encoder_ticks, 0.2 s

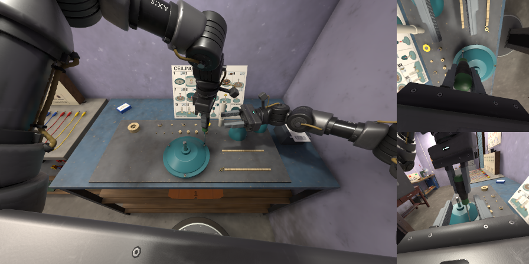R joints 78 43 -99 98 0 45 -109, 510 -62 217, -18 98 -6, 98 19 0, 50. L joints 127 -2 -122 97 -52 33 -93, 494 17 220, 0 0 -100, -97 22 0, 29. Torso joints 696. Base. Head 6 50. Camera 127 8 587, 64 6 -77, 10 -100 0
2941,2541,926,3163,2043,2558,813,50,3496,2025,655,3153,1454,2424,986,29,696,0,0,2048,2113,2616

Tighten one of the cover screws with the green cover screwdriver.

2941,2542,926,3164,2043,2557,813,50,3468,2040,704,3149,1391,2406,1330,0,695,0,0,2048,2112,2616
